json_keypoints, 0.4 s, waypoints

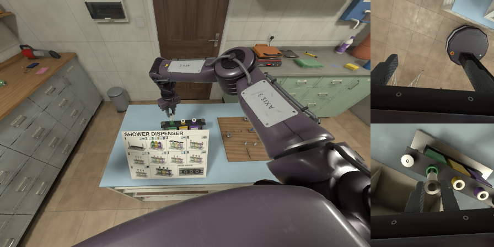R 614 -87 222, 0 0 -100, 32 -95 0, 25. L 327 484 457, 0 0 -100, 0 -100 0, 110. Base. Head -17 52. Camera 129 -20 752, 59 -19 -79, -30 -95 0
{"right": {"points": [614.7, -86.5, 342.1, 607.2, -65.4, 222.0, 621.8, -108.4, 222.2]}, "left": {"points": [326.8, 484.2, 577.2, 326.5, 419.0, 457.3, 326.5, 549.0, 457.1]}, "base": [0.0, 0.0, 0.000], "head": [-0.304, 0.906]}

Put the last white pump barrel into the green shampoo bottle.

{"right": {"points": [613.3, -86.0, 330.4, 610.0, -76.3, 210.4, 616.9, -96.6, 210.4]}, "left": {"points": [325.9, 484.6, 577.2, 325.6, 419.4, 457.3, 325.7, 549.4, 457.1]}, "base": [0.0, -0.1, 0.000], "head": [-0.301, 0.906]}
